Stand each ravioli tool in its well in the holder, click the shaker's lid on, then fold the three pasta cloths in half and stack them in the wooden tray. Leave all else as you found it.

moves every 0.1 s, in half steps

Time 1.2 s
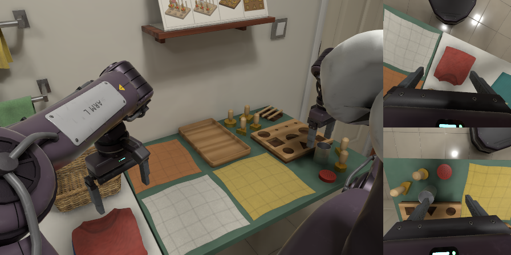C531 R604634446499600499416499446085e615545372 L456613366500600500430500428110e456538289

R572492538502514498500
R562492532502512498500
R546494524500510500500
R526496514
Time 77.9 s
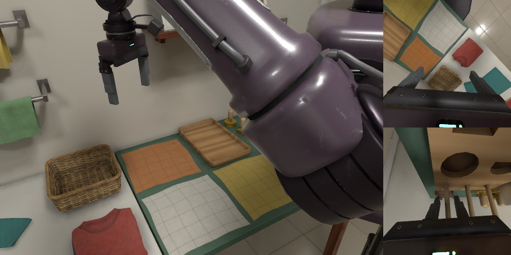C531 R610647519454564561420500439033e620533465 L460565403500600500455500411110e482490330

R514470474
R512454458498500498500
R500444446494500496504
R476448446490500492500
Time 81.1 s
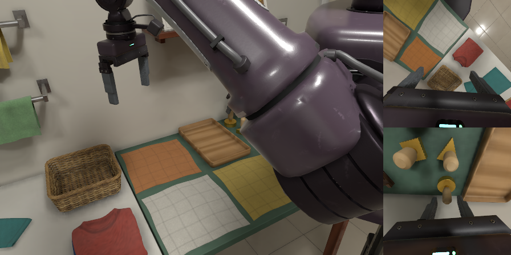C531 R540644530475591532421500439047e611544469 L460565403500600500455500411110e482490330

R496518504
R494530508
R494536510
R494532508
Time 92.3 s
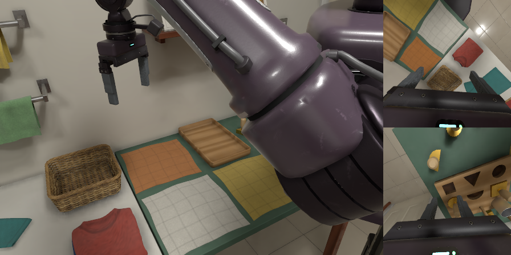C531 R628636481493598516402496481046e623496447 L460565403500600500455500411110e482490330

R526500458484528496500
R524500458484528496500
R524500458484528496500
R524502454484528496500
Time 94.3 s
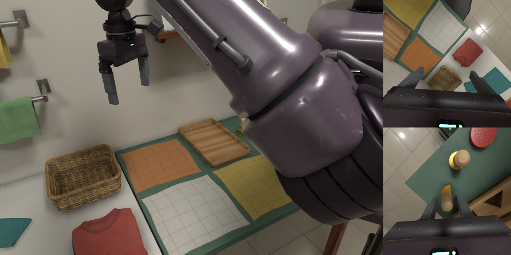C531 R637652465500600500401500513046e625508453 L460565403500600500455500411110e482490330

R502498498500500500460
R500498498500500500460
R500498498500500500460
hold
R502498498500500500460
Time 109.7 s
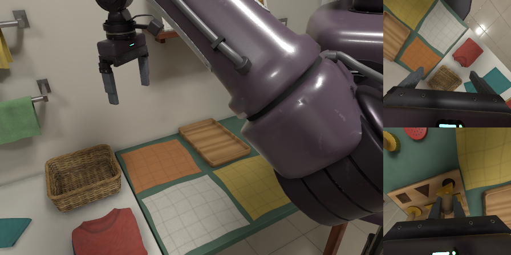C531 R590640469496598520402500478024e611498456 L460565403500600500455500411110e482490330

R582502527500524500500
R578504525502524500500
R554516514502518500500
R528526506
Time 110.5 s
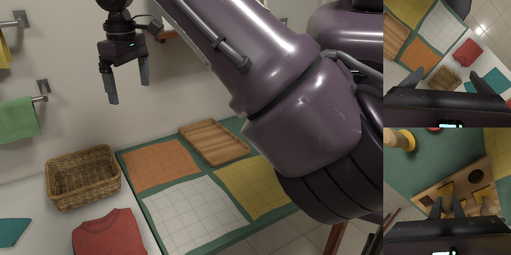C531 R606645475500598521400501496024e612501457 L460565403500600500455500411110e482490330

hold
hold
hold
hold
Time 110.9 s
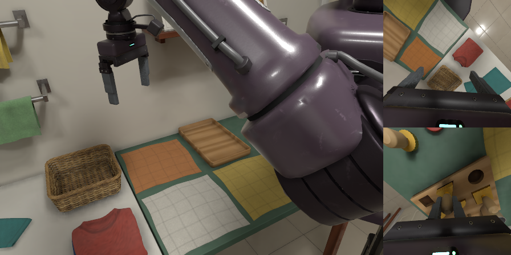C531 R606645475500598521400501496024e612501457 L460565403500600500455500411110e482490330

R500498498
R500498500
hold
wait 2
R500500496
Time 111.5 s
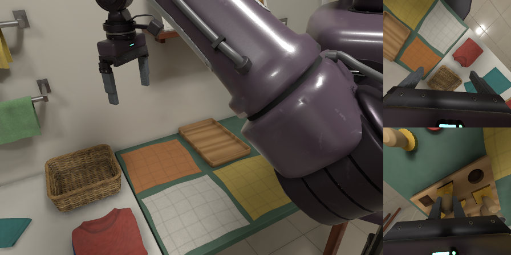C531 R606645475500598521400501496024e612501457 L460565403500600500455500411110e482490330

R498502496
R498506498
R498506498
R500506498
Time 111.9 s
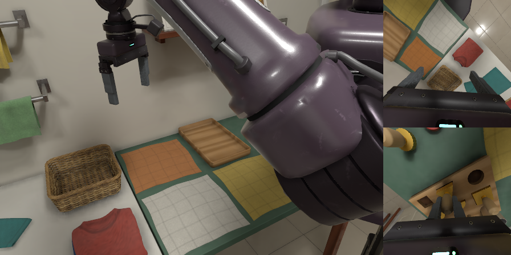C531 R606646475500598521400501496024e613502458 L460565403500600500455500411110e482490330

R502508498
R502508496
R500508496
R500508498
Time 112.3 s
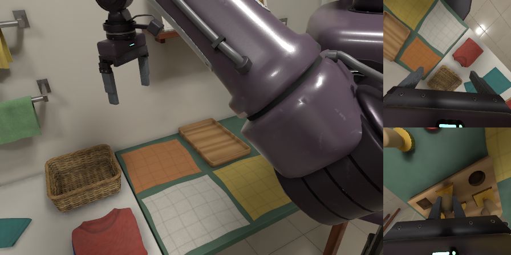C531 R606648475500598521400501496024e613504459 L460565403500600500455500411110e482490330

R502506498
R502506498
R502508498
R500508496
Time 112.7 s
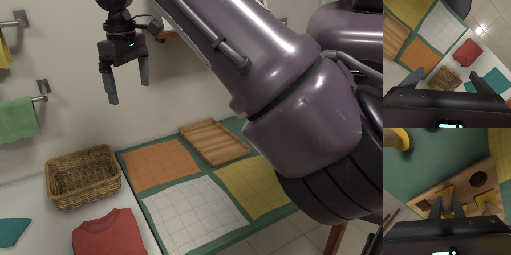C531 R606650475500598521400501496024e614506460 L460565403500600500455500411110e482490330

R500506496
R500498496
hold
hold
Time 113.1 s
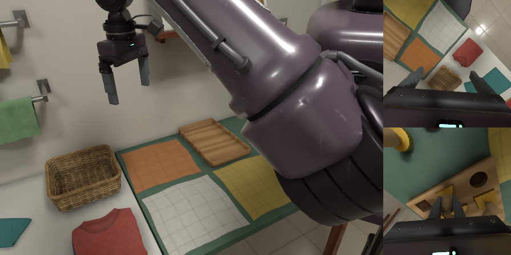C531 R606650475500598521400501496024e614507460 L460565403500600500455500411110e482490330

hold
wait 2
R500498498500500502520
hold
R502498498
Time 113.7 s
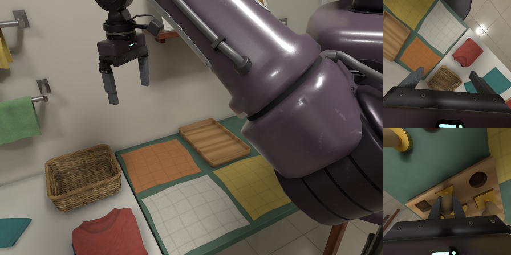C531 R605650475499598521400500496024e614506460 L460565403500600500455500411110e482490330

hold
hold
hold
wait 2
R502480496
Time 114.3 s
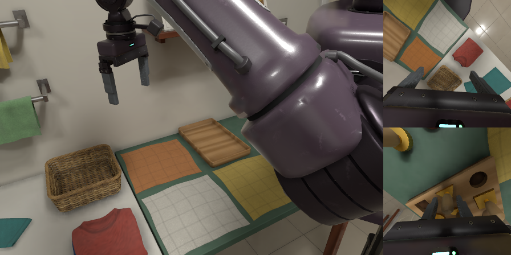C531 R606650475499598521400500496044e614506460 L460565403500600500455500411110e482490330

R502460494500500498500
R500438494
R494426496
R470440508500496500500
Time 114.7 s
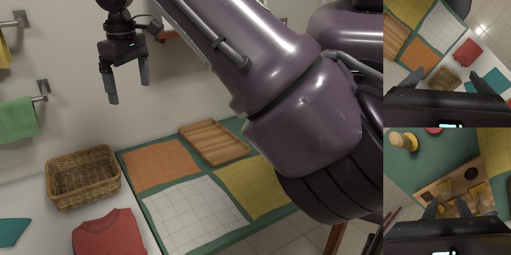C531 R604636475500598521400501495044e611494453 L460565403500600500455500411110e482490330

R444466522498492500500
R430484534498490500500
R426492537498490498500e490512516
R424494535498490500500e488518522
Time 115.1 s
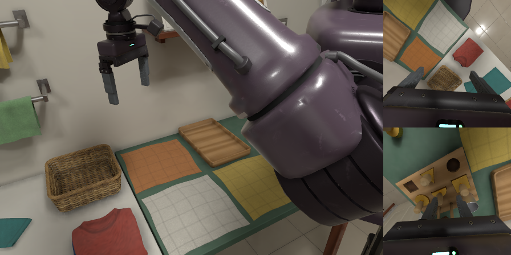C531 R588633482499598519401501488044e610493453 L460565403500600500455500411110e482491330

R426492533498488500503e492522522
R426492533498488500500e492528524
R428494536498490500500e490532528
R442500550498488500500
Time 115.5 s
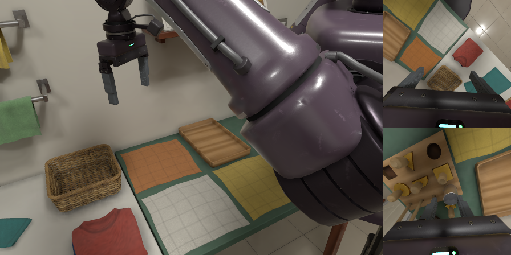C531 R572632491497599517402501479047e608498458 L460565403500600500455500411110e482490330

R460508566498484500500
R473512574496482500500
R483514576496482500500
R489518576498484500500
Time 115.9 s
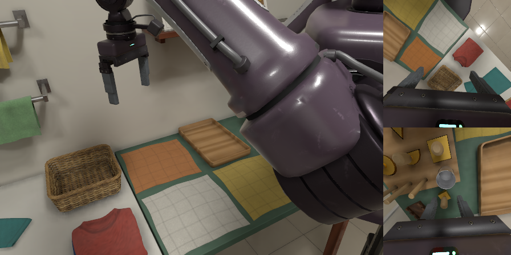C531 R566636508496599513406501466047e606507464 L460565403500600500455500411110e482490330

R494524570500486500500e486556528
R500526554500492500500
R506524532
R506512514
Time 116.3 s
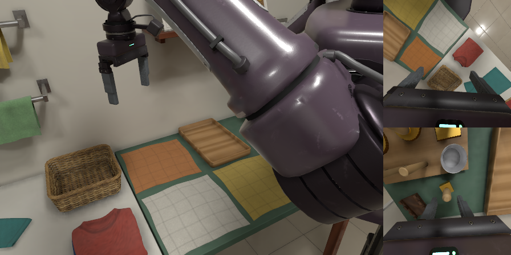C531 R566641519495599512408501462047e604518469 L460565403500600500455500411110e482490329

hold
hold
hold
hold
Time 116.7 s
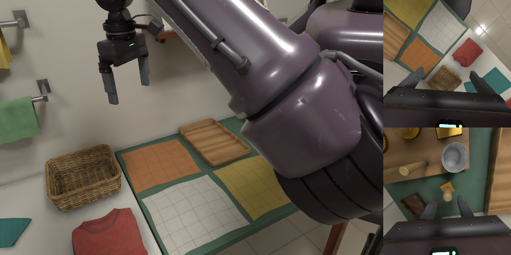C531 R566642519495599513408501462047e604518469 L460565403500600500455500411110e482490329

hold
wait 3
R502496496
hold
R502496496
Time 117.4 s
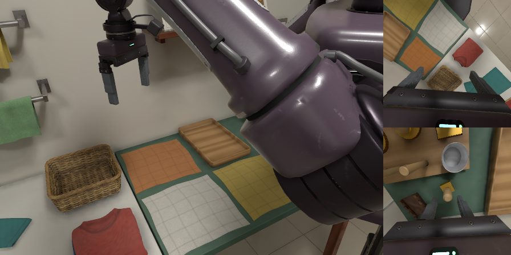C531 R566642519495599513408501462047e604518469 L460565403500600500455500411110e482490330

hold
hold
R500508498
R500520498
R500534500500500502500
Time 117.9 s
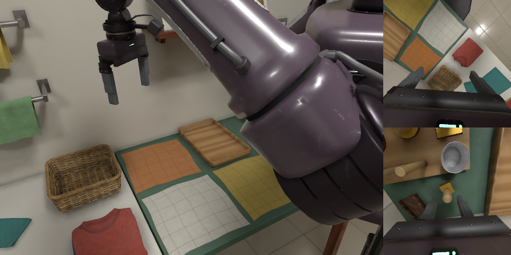C531 R566644519495599513408501462047e605521469 L460565403500600500455500411110e482490330

R498542502
R500538500
R504524500e510544502
R502508498e502524502
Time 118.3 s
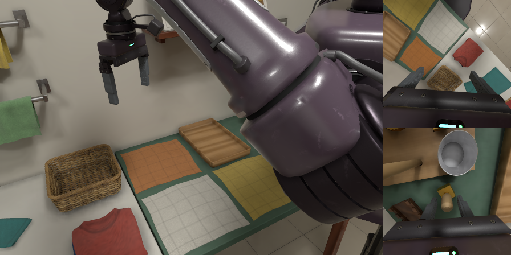C531 R566653521494599512408500462047e607532470 L460565403500600500455500411110e482490330

R502498496
hold
hold
R504496494500498500460
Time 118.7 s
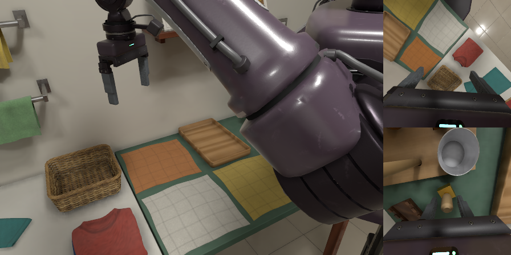C531 R565653521494599513408500461047e607532470 L460565403500600500455500411110e482490329

R504496496500498500460
R504494496500500500460
hold
R502494494500500500468
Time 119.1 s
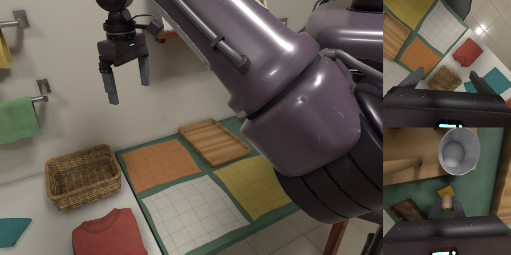C531 R566653521494599512408500461024e607532470 L460565403500600500455500411110e482490330

hold
hold
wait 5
R504494494
hold
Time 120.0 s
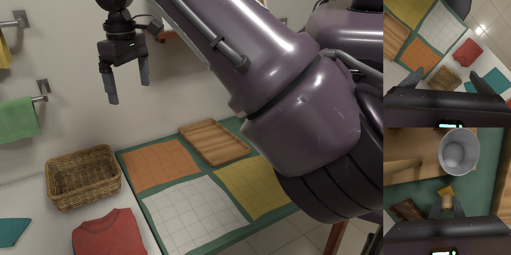C531 R566653521495599512408500461024e607532470 L460565403500600500455500411110e482490330

R504494494
hold
R504494494
R504490494
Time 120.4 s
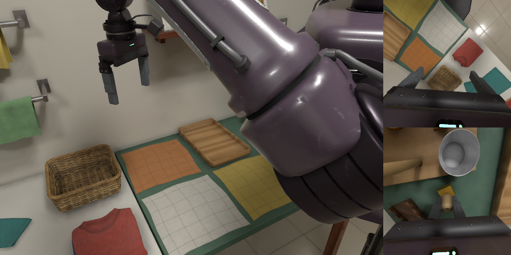C531 R566653520495599512408500461024e607532470 L460565403500600500455500411110e482490330

R502476494
R504460496
R520446502
R538442508500502500500
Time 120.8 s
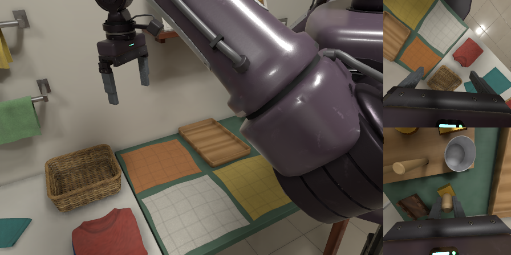C531 R568644522495599513408500461024e606523470 L460565403500600500455500411110e482490329

R558458518500504502500
R572480524
R578492529500504500500
R580494529e502498498
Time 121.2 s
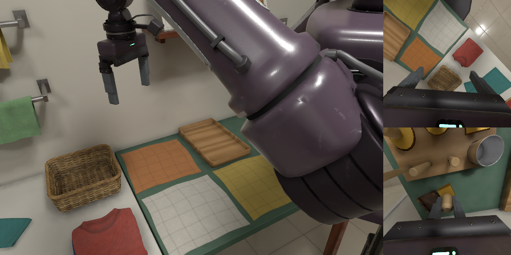C531 R584640527494599512407499464024e607517467 L460565403500600500455500411110e482490330

R578492527502504500500e502502500
R576492527502504500500e506508500
R576492527502504500500
R578492527500504498500
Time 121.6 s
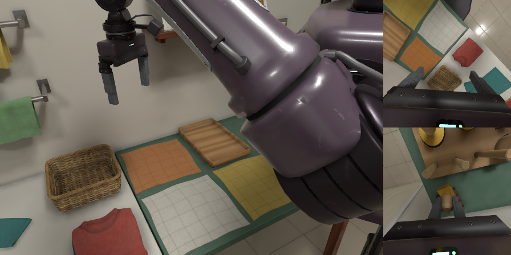C531 R601639534495599513406499467024e608517467 L460565403500600500455500411110e482490329

R578492527500504500500
R578494523500504500500
R576494503502504500500
R572494478502506500500
